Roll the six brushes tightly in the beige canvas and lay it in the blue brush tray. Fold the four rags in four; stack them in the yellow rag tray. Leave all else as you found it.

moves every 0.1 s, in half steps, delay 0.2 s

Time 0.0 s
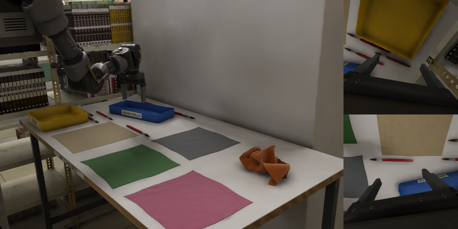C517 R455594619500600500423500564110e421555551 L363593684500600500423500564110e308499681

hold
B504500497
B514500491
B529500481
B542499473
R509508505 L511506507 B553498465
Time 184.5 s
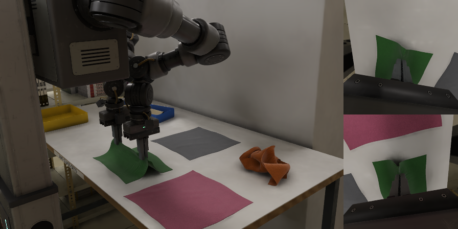C517 R473614507500600500419500441002e528522500 L446614543500600500581500558002e451524601

R505452504e500434520 L505452504e523446500
R505452504e501436514 L506452505e528436496
R505462504 L505462504e525440496
R504472502 L504472502e518454494
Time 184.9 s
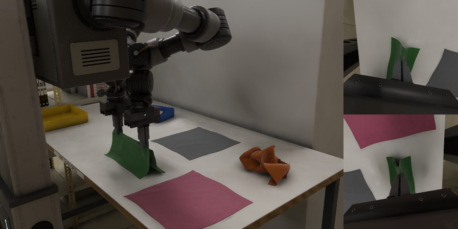C517 R474604508500600500419500442002e529511503 L448604544500600500581500558002e456515601

L501486502e510472497
L500494500e504488499
R500500500
hold
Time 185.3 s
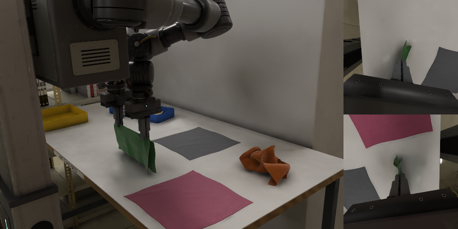C517 R475598508500600500419500442002e530504504 L449598545500600500581500558002e459505600

hold
R500500500
hold
hold
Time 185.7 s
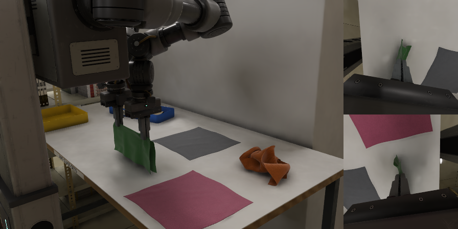C517 R475598508500600500419500442002e530504504 L449598545500600500581500558002e460505600

hold
hold
hold
hold
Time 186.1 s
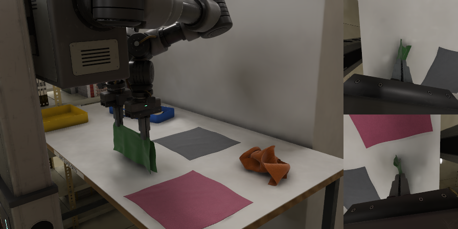C517 R475598508500600500419500442002e530504504 L449598545500600500581500558002e460505600

hold
hold
hold
hold
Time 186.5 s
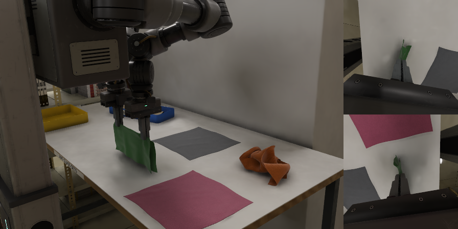C517 R475598508500600500419500442002e530504504 L449598545500600500581500558002e460505600

hold
hold
hold
hold
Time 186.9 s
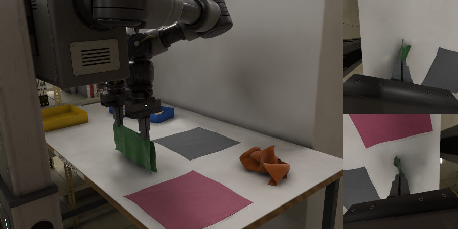C517 R475598508500600500419500442002e530504504 L449598545500600500581500558002e459505599

hold
hold
hold
R506490505 L506490505
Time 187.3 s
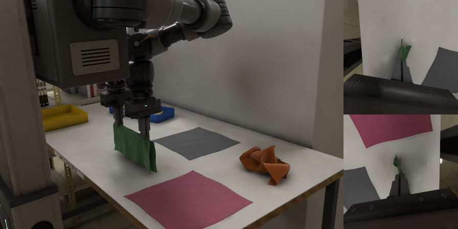C517 R475598508500600500419500442002e530504504 L449598545500600500581500558002e459505599

R513480510 L513480510
R517474512 L518474514
R516476511 L517476512
R511484507 L511484507
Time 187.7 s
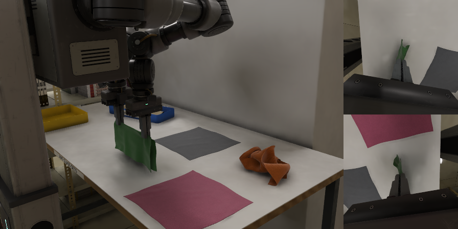C517 R476597509500600500419500442002e531502503 L450596546500600500581500558002e459502600

hold
hold
hold
hold
